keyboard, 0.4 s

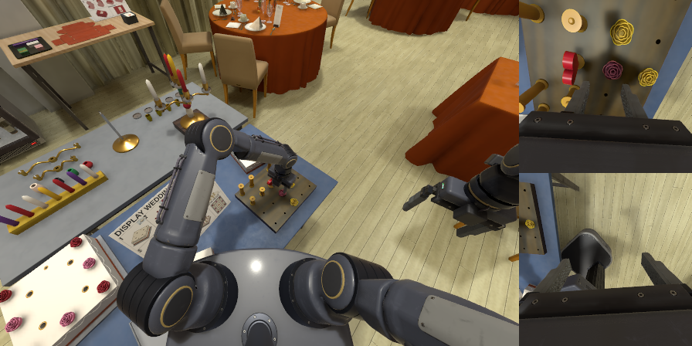R 430 449 167, 0 100 0, 84 0 -55, 110. L 91 753 428, 0 100 0, 80 0 -60, 49. Base. Head -2 56. Camera 829, 0 83 56, 100 0 0

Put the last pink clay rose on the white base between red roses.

L> d13 f8 w2
